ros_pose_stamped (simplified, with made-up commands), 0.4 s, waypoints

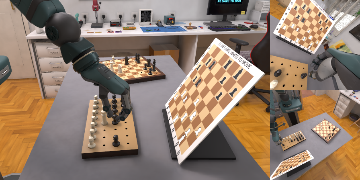R 618 -200 965, 0 0 -100, 93 -36 -1, 13, tips 15 33 125, 24 61 126, 6 61 125. Camera 675 -660 1274, -1 89 -46, 100 1 0
pose: {position: {x: 0.6179, y: -0.1998, z: 0.9647}, orientation: {x: -0.825, y: -0.565, z: 0.001, w: 0.003}}
gripper: {position: 0.0127}
thumb: {thumb_x: 0.0152, thumb_y: 0.0330, thumb_z: 0.1247}
index: {index_x: 0.0240, index_y: 0.0606, index_z: 0.1255}
middle: {middle_x: 0.0060, middle_y: 0.0607, middle_z: 0.1250}

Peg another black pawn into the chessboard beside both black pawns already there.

pose: {position: {x: 0.6156, y: -0.2104, z: 0.9531}, orientation: {x: -0.826, y: -0.564, z: 0.003, w: 0.001}}
gripper: {position: 0.0129}
thumb: {thumb_x: 0.0151, thumb_y: 0.0331, thumb_z: 0.1248}
index: {index_x: 0.0241, index_y: 0.0617, index_z: 0.1259}
middle: {middle_x: 0.0060, middle_y: 0.0611, middle_z: 0.1249}
